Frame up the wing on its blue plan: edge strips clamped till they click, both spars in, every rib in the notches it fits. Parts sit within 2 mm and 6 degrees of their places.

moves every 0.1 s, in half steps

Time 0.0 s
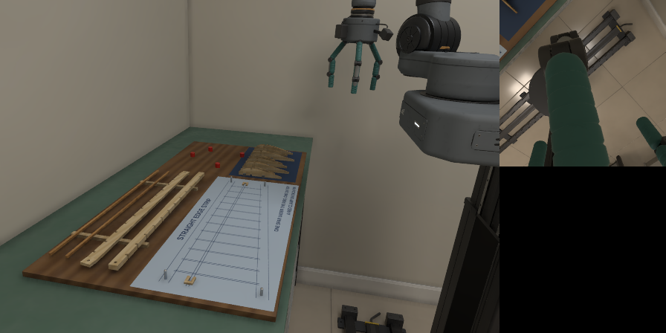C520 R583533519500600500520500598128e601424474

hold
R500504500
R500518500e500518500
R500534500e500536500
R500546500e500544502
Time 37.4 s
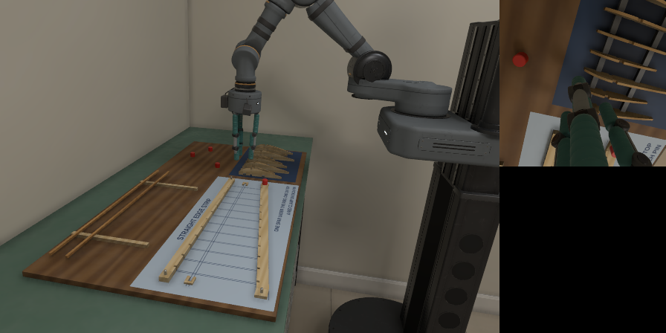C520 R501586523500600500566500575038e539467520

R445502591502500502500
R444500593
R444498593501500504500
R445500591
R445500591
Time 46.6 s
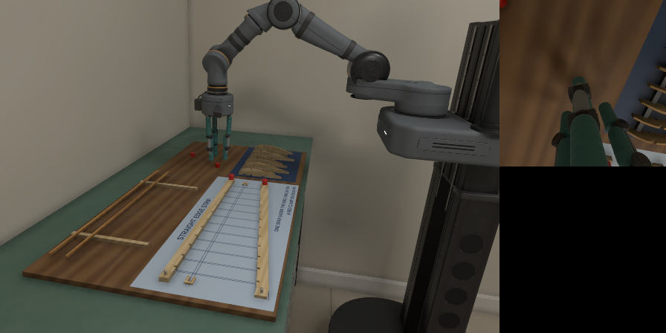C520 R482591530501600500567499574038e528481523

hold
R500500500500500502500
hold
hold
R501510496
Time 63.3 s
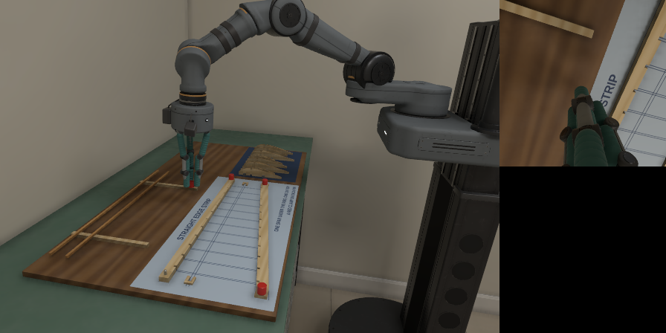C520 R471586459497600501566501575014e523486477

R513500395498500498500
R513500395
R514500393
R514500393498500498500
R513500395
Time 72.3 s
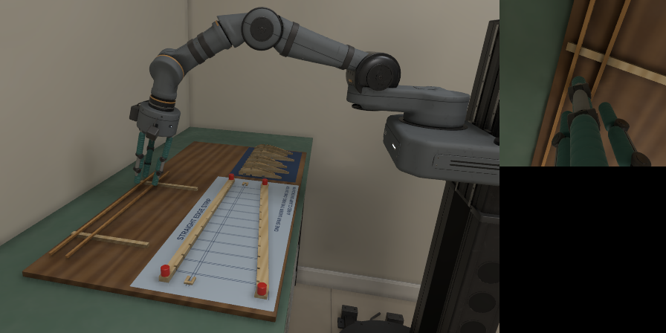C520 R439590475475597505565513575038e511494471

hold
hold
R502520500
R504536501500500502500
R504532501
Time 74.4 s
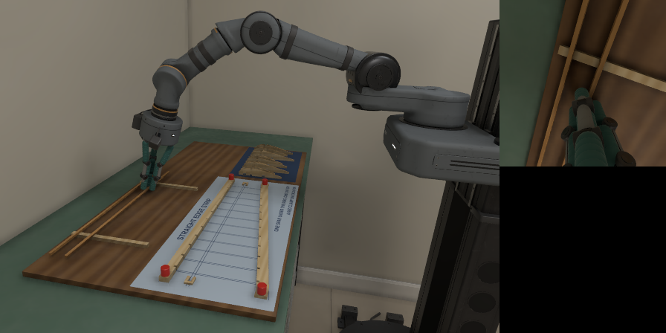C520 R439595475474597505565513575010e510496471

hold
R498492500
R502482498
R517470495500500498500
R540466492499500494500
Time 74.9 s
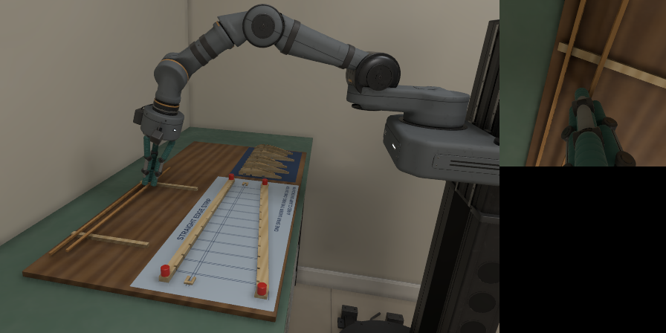C520 R442591475475597505565513575010e511492471

R571474484498500489500
R596492479497500487500e533442501
R611500478497500485500e538444502
R615502479497500483500
R613502478497500483500
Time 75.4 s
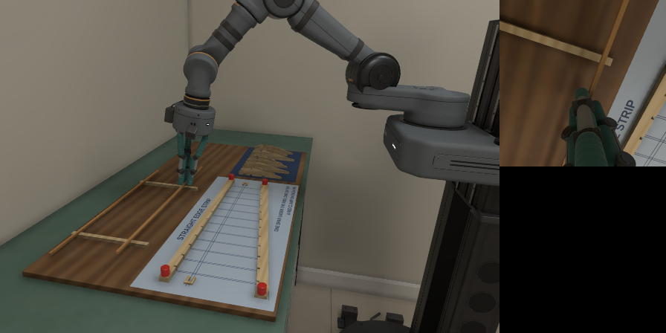C520 R468589469486599503566508575010e521476470

R613502476497500483500
R611502476495500483500
R607504477495500483500
R583514482497500485500
R558526487
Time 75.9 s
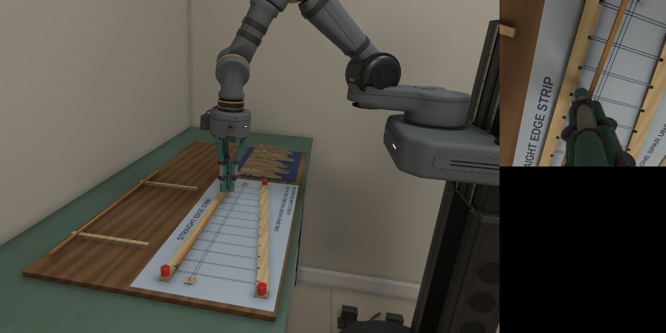C520 R494590463498600500567502575010e529467468

R528532493499500494500
R509528498
R500516500
hold
hold
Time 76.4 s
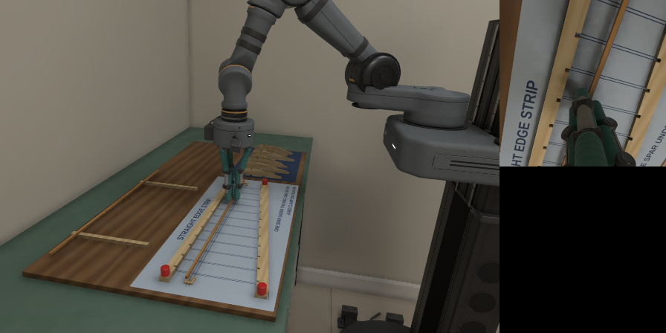C520 R497595463500600500567500575010e526470467

R502504498
R505510497500502500500
R504512499
R502508500
R501504504
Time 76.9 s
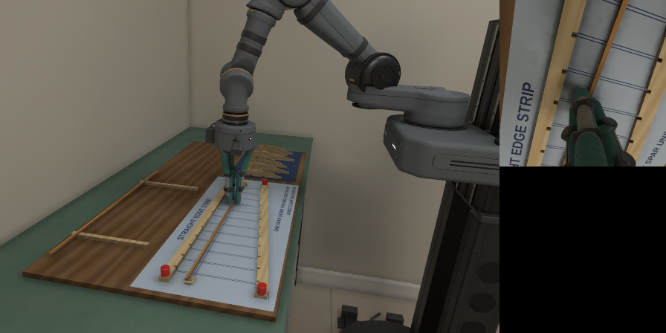C520 R497597462500600499567501574010e526471467

R503504507
R501504506502500500500
R502506502
R502506502502500498500
R504506503502498498500
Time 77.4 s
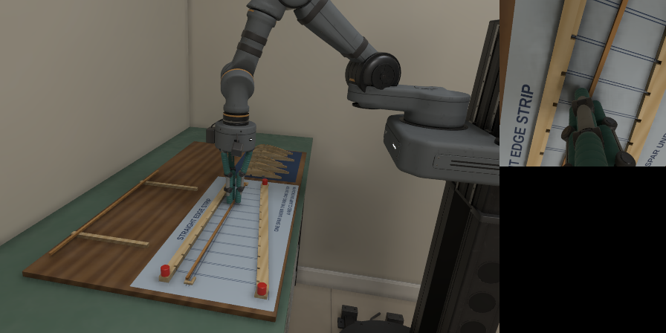C520 R498597463500600500567500574010e525471467

hold
R505506503502498498500
R506506501
hold
hold
R502506502500500498500
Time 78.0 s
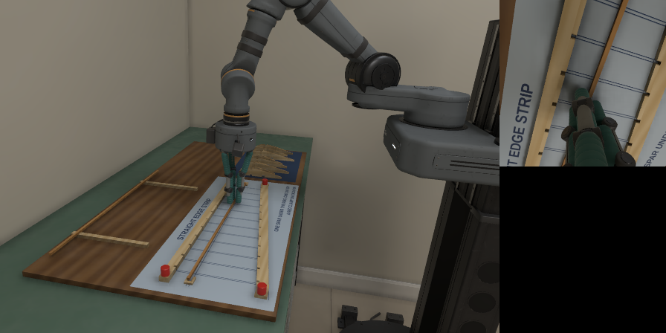C520 R498597463499600501567500575010e526471466

hold
R500506502
hold
hold
R500502502498502500500
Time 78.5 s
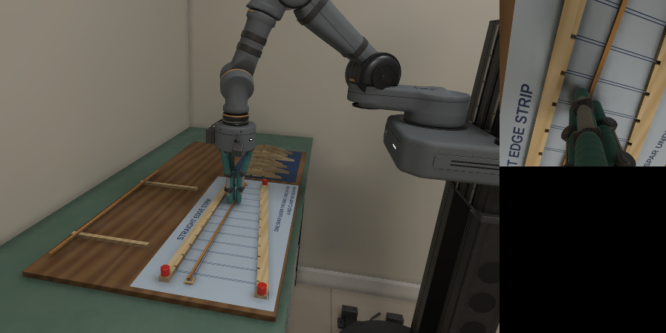C520 R498597463500600501567499574010e525471466

R498500502498502502500
R499500504
R501502504500500500500
R501504504
R499506504502500498500
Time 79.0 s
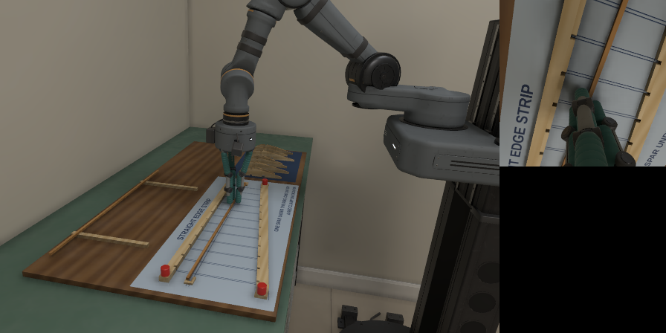C520 R498597463500600500567500574010e525471467

R501508504
R502508502
R504508503502498500500
R505508503
R506508501502498498500
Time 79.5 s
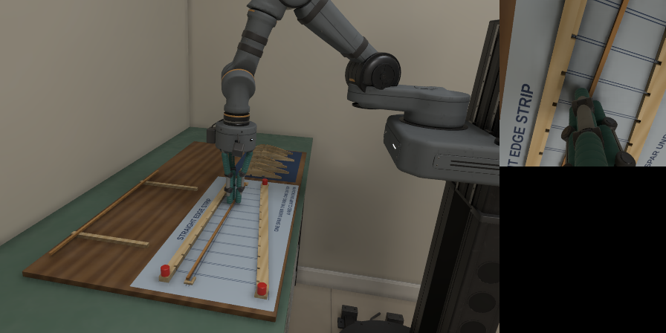C520 R498597463499600501567500575010e526471467

hold
R504508501
R502508502500500498500
hold
R500508502
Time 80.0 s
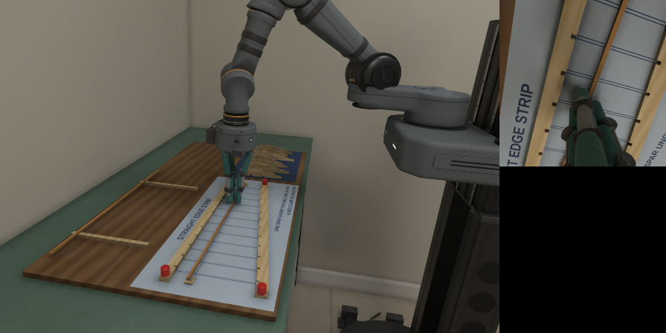C520 R498597463500600501567499575010e525471466

hold
hold
R502504500498500500500
R502500500
R503500505498498500500
R503500507
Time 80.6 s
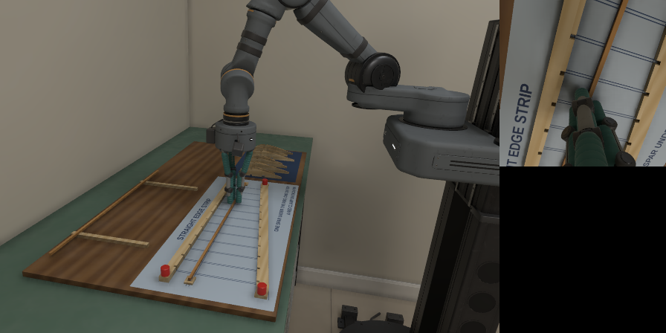C520 R498597463500600500566500575010e526471467

R501504506502500500500
R501506504
R499506504502502498500
hold
R497506504
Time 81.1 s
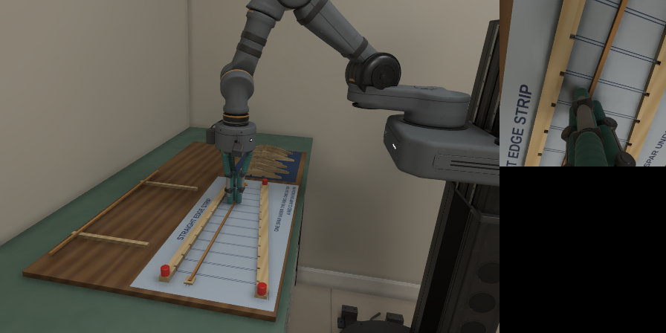C520 R498598463500600500567500574010e525472467

R495506503502502500500
R493506505
hold
R495506503
R498506502
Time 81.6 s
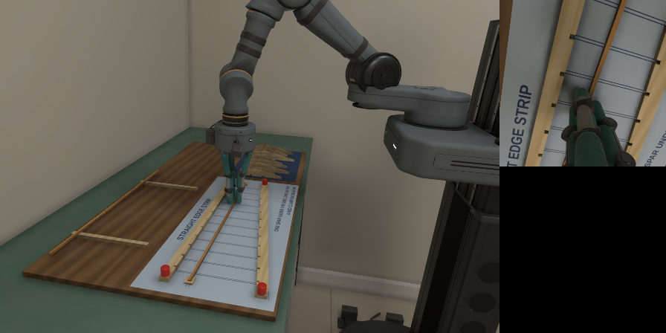C520 R498598463501600501567499574010e525472466

R500504502
R500504502500498500500
hold
hold
R498500502500502502500
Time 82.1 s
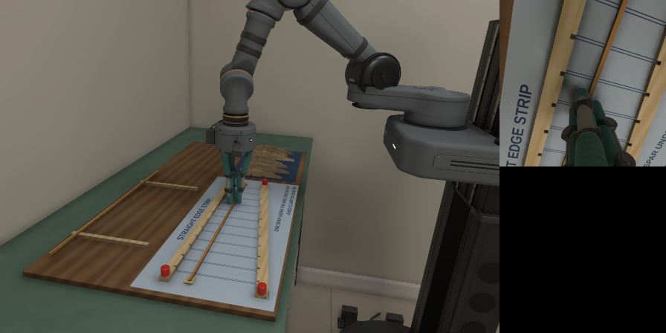C520 R498598463500600501567499575010e525472466

R497496504498502502500
R497496505
R498500508
R501504506502500500500
R501506504504500499500
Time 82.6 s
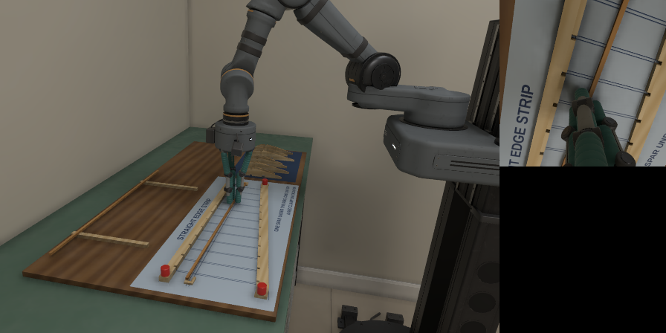C520 R498597463499600500567501574010e525471467

R502506502
R504508503
hold
R506508501502498498500
R510508502
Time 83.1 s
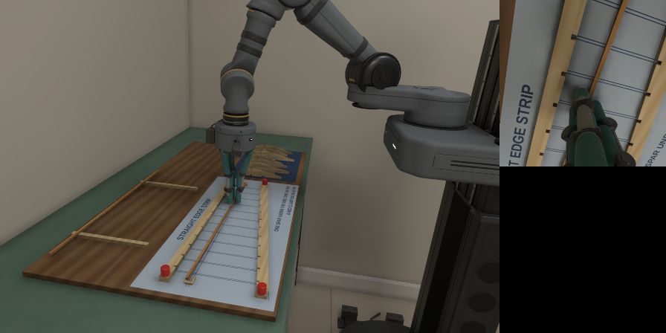C520 R498597463499600501567500574010e525471466

R510508500500498498500
R506508501
R500506502500500498500
R498506502
hold
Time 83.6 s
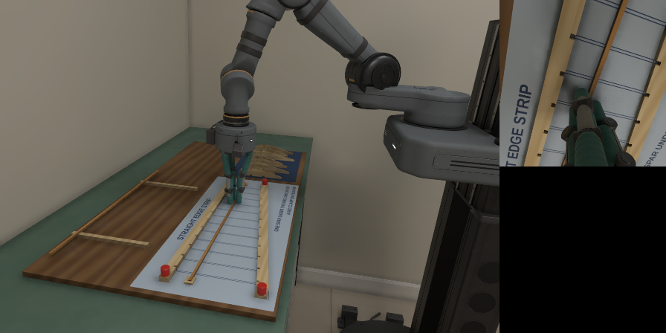C520 R498598463500600501567499575010e525472466

hold
R500500500
hold
hold
hold
R500500500500500500508
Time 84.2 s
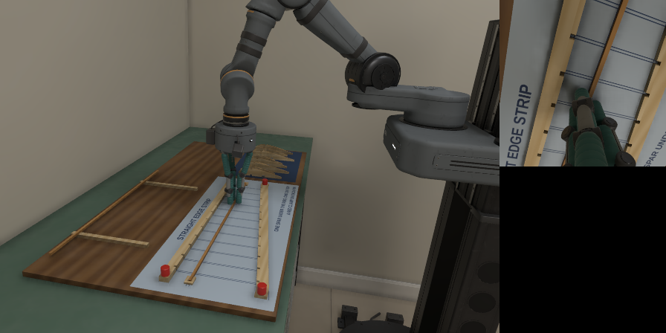C520 R498598463500600501566499575010e525471466

hold
hold
hold
R500496500
R498488502
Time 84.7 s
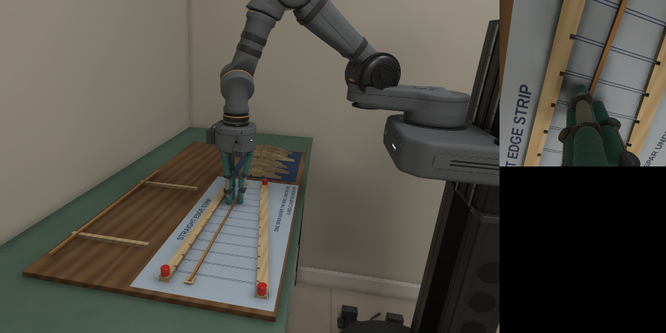C520 R498597463500600501567499575018e525471466

R501472506500502500500
R507448518500506500500
R514440540500512500500
R524458570500522500500
R532484594500530500500
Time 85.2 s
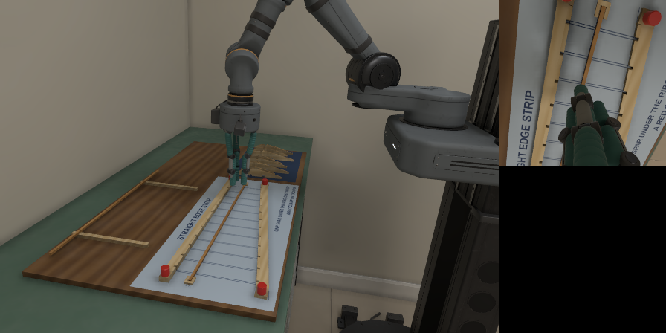C520 R501586471500600501573499568018e533463473

R534498605498532500500
R535500607498532500500
R536500605500532500500
R534500601500532500500
R532500592500530500500
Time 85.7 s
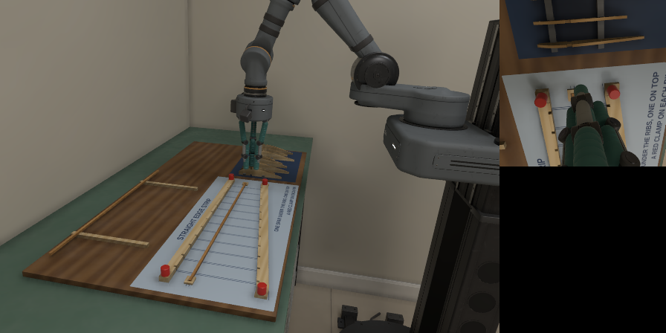C520 R511586499499600500590501543018e540461493

R527506579500524498500
R515516548502514498500
R506520520502506500500
R501512504
hold
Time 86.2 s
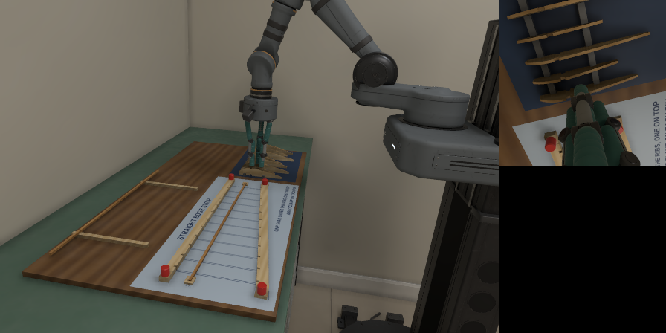C520 R515589511499600500595501531018e541462502

hold
R502514498
R506528499
R506532499
R502530500
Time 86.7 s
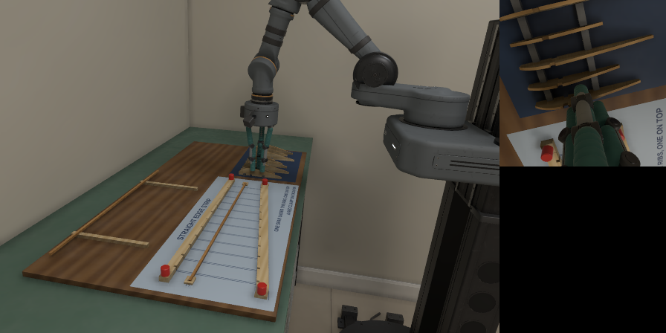C520 R516593511500600500595500531018e538465503

R500518500
hold
hold
R500500498500500500488
hold
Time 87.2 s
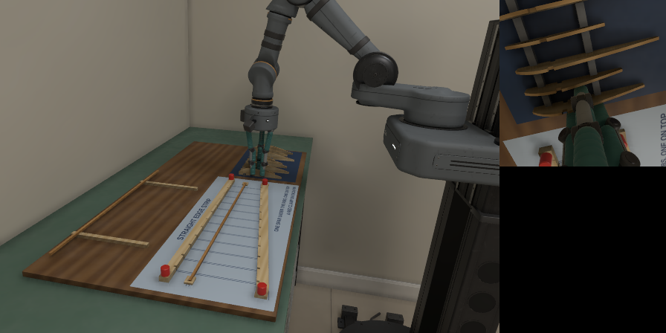C520 R516596511499600500595500531018e537467503

hold
hold
hold
hold
R500498502
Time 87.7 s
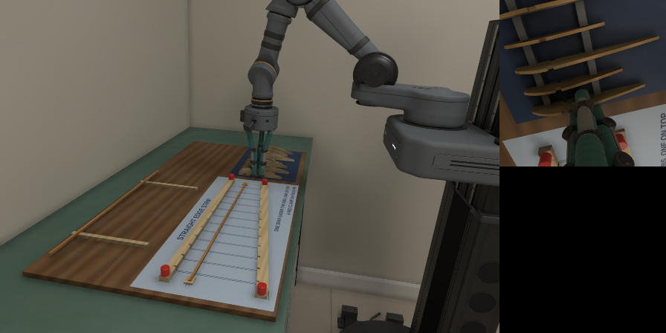C520 R516596511500600500595500531008e537467503

R500488500
R500474498
R497458485
R494448468
R488460438
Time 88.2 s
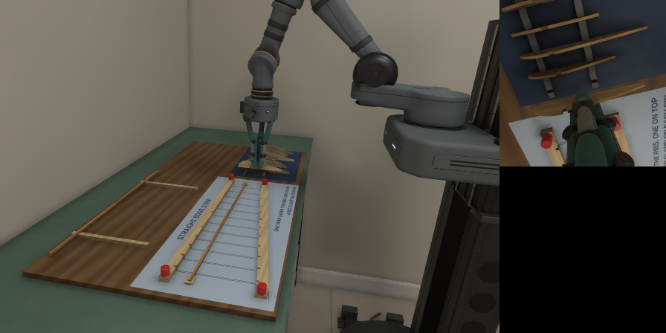C520 R515587508499600500595501531008e542461499

R481484412
R478498399
R478500398
R480500396
R480500398
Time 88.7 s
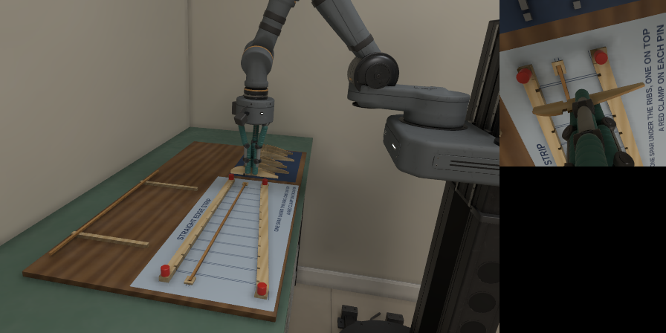C520 R509585482500600501595500531008e538459480

R479500396
R478500398
R480500398
R480500398
R478500399
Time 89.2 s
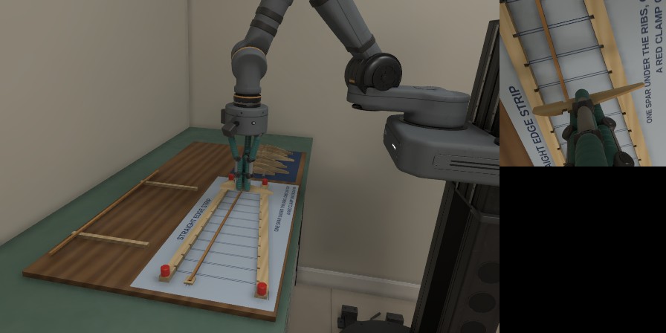C520 R503585454500600501595500531008e534461460

R478500398
R480500398
R480502400
R481514412
R484528429
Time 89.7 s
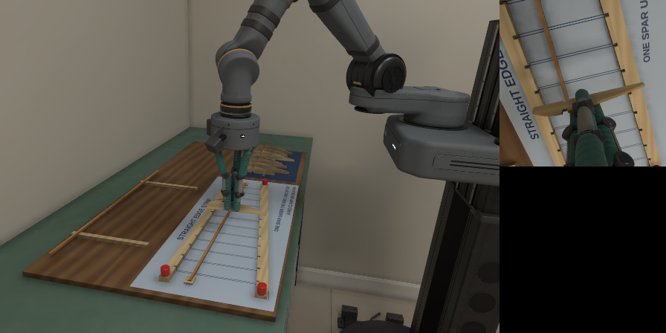C520 R498586427500600501595500531008e531466441

R490534459
R497530485
R500516500
R500504502
hold
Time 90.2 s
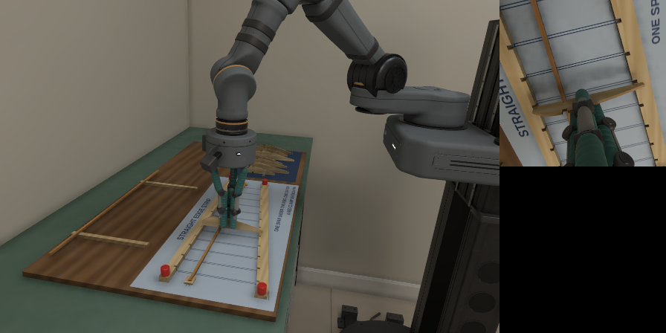C520 R496592422499600501595500531008e528471436

R500500500
hold
R498504502
R496506501
R498508502
R500508500
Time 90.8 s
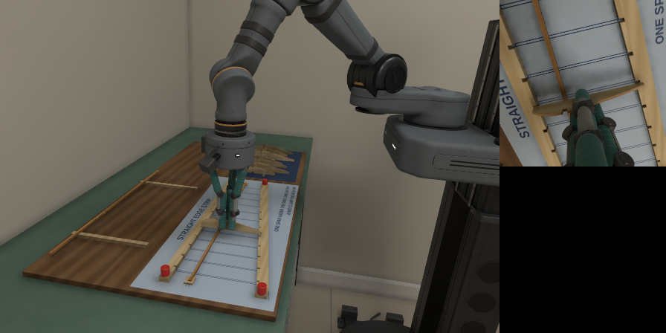C520 R496593422500600500595500531008e528472436

R498506502
R494502501
R496504501
R500508500
R502510500
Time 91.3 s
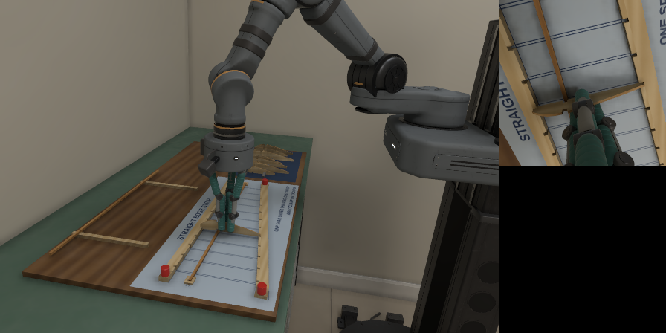C520 R495595422499600500595500531008e527473436

R502510500
hold
hold
R500502500500500498511
hold
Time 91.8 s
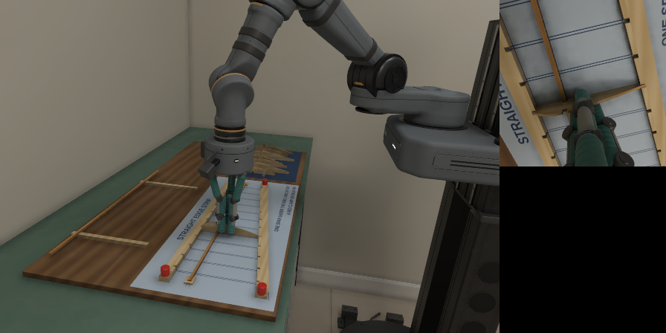C520 R495596422500600500595500531008e526473436

R500502500500500500500
hold
R500496500
R500480500
R502462502
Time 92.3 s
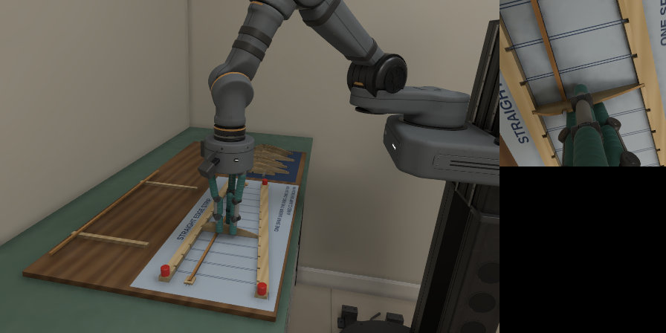C520 R495595422500600500595500531019e527472436

R504452519
R510454541
R516472571
R518492591
R520500602e507486577
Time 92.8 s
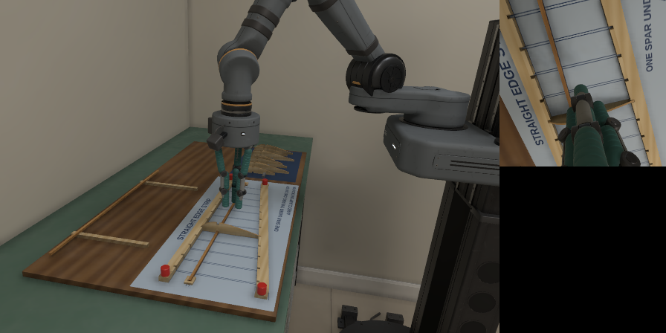C520 R498586436499600500595501531019e532464448

R521500604
R523500607
R523500605
R522500602
R521500604
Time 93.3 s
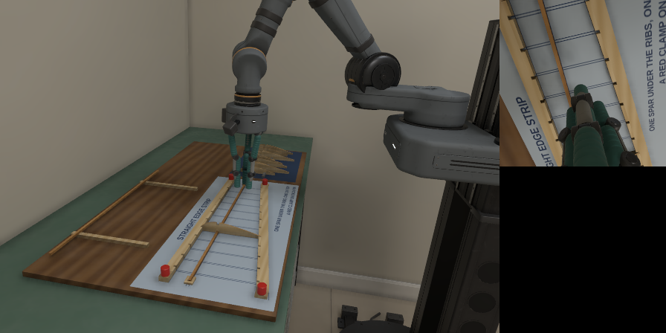C520 R505586464499600500595501531019e535461468

R523502607
R523500605
R521500604
R521500604
R521500604
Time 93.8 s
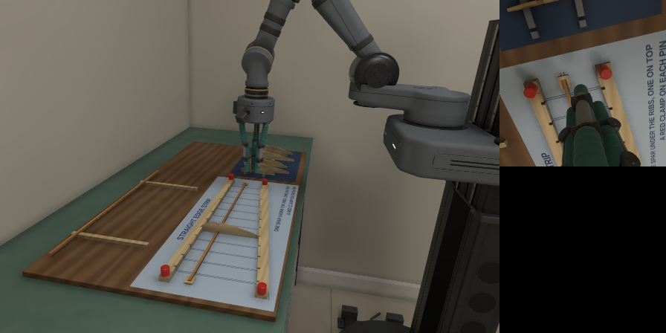C520 R511586493500600500595500531019e539460489

R521500604
R521502598
R518504583
R511512555
R505518527
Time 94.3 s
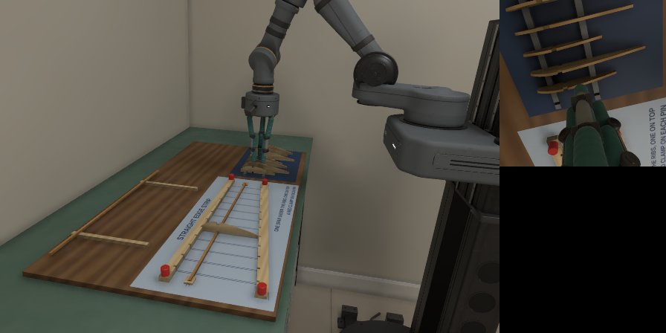C520 R516587516500600500595500531019e544462505

R500514508
hold
hold
hold
R496514499
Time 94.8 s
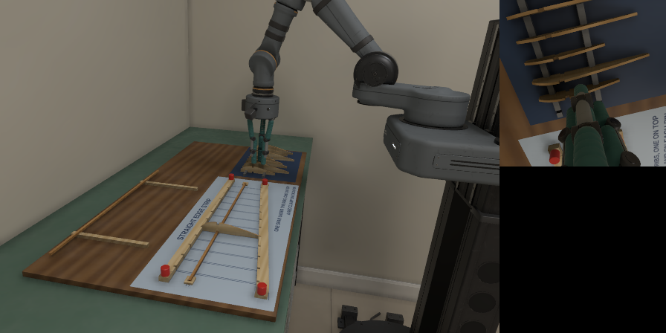C520 R516589517500600500595500531019e543463506

R492526500
R492532500
R496530501
R500518500
R502506500
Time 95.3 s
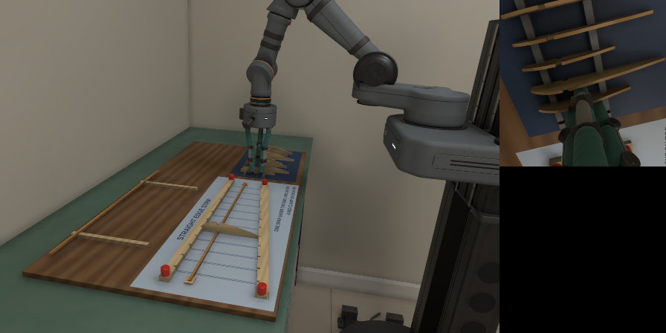C520 R515596518500600500595500531019e538468508

hold
R500500500500500500488
hold
hold
hold
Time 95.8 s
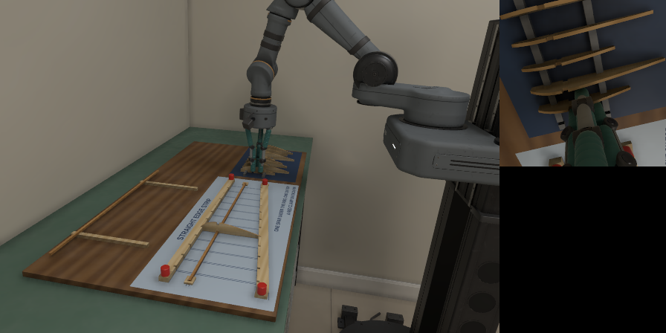C520 R515596518500600500595500531009e538468508

hold
hold
R500498500500500500497
R500488500
R501476496
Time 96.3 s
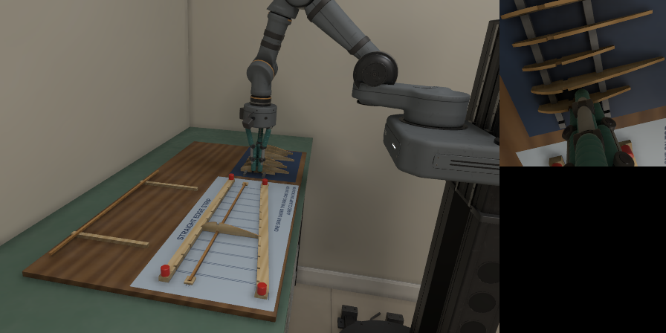C520 R515595518500600500595500531007e538467508

R497458483
R493448466
R485462436
R480484410
R476498397
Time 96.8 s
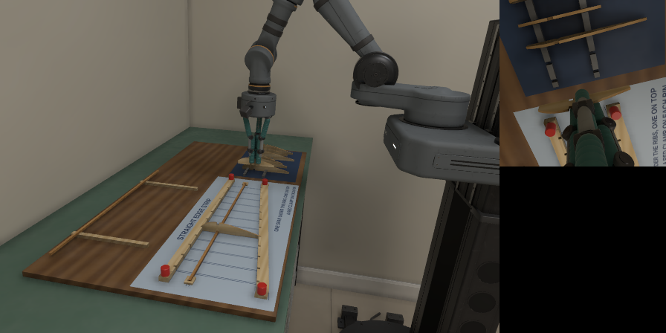C520 R512585505500600500595500531007e541460496

R475500393
R479500396
R479500396
R477500393
R476502397
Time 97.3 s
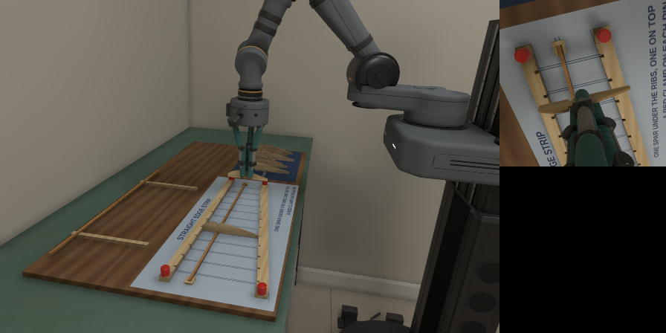C520 R506585476500600501595500531007e535460476

R480514408
R483526425
R491532455
R495530483
R498520498
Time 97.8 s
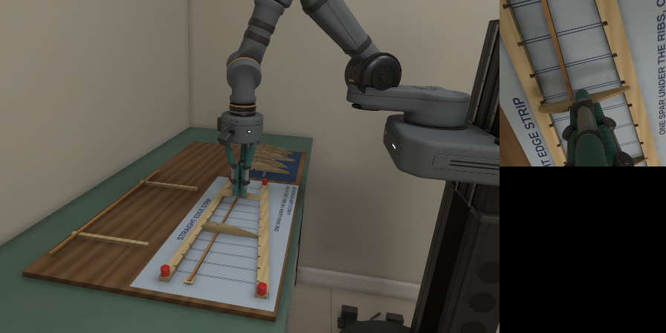C520 R502592459500600501595499531007e529465463

hold
hold
hold
hold
R502500500
R504502501
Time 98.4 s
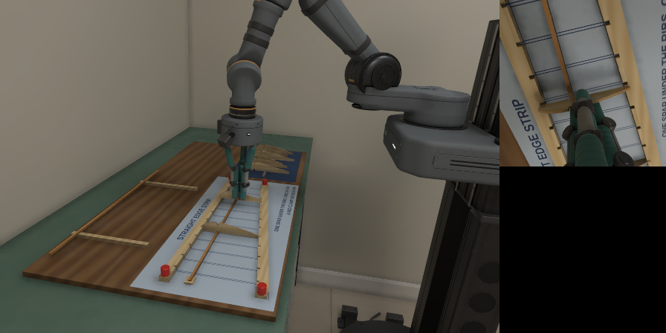C520 R502592459500600500595500531007e529466463

R502506500
R500508500
R498506502
R496504501
R498504502
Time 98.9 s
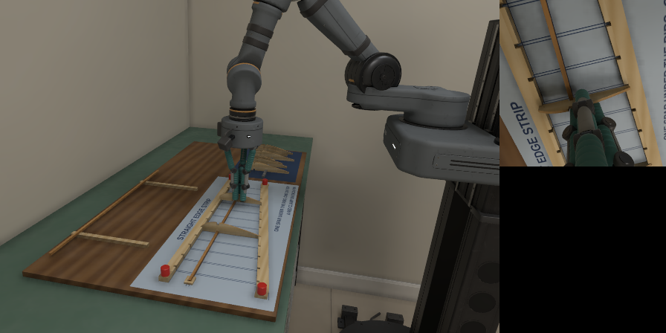C520 R502594460500600500595500531007e528467463

R500508500
R500510500
R502510500
hold
hold
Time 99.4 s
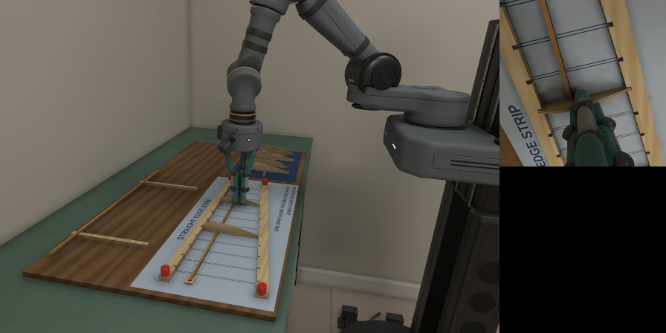C520 R502596460500600500595500531007e526468463

R500502500500500500511
hold
hold
hold
R500496500
